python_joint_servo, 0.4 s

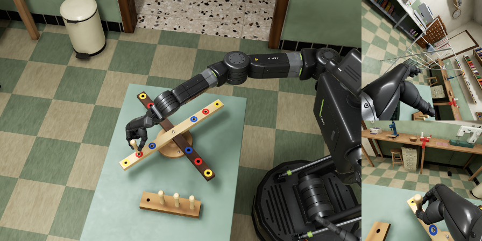R joints 100 10 -83 40 66 -60 77, 776 -77 152, 18 45 -88, 85 -52 -9, 4, tips 15 33 124, 16 57 125, 6 45 63, -10 42 56, -22 42 51. L joints -1 61 79 142 77 -92 129, 329 420 377, 88 -46 -6, -42 -84 34, 96, tips 15 12 123, 21 -106 124, 4 -106 125, -13 -107 122, -28 -104 102. Torso joints 206. Base. Camera 686 693 1464, -6 -54 -84, -99 16 -4
right.servo_j([1.739, 0.166, -1.451, 0.698, 1.153, -1.042, 1.338])
right.gripper.move(0.004)
right.move_thumb(0.015, 0.033, 0.124)
right.move_index(0.016, 0.057, 0.125)
right.move_middle(0.006, 0.045, 0.063)
right.move_ring(-0.010, 0.042, 0.056)
right.move_little(-0.022, 0.042, 0.051)
left.servo_j([-0.019, 1.057, 1.383, 2.485, 1.336, -1.604, 2.256])
left.gripper.move(0.096)
left.move_thumb(0.015, 0.012, 0.123)
left.move_index(0.021, -0.106, 0.124)
left.move_middle(0.004, -0.106, 0.125)
left.move_ring(-0.013, -0.107, 0.122)
left.move_little(-0.028, -0.104, 0.102)
torso.move(0.206)
base.move(0.000, 0.000, 0.000)

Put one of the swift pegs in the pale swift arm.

right.servo_j([1.721, 0.182, -1.452, 0.705, 1.141, -1.035, 1.341])
right.gripper.move(0.000)
right.move_thumb(0.016, 0.045, 0.120)
right.move_index(0.018, 0.046, 0.121)
right.move_ring(-0.011, 0.042, 0.056)
right.move_little(-0.021, 0.041, 0.051)
left.servo_j([-0.019, 1.056, 1.384, 2.485, 1.337, -1.604, 2.255])
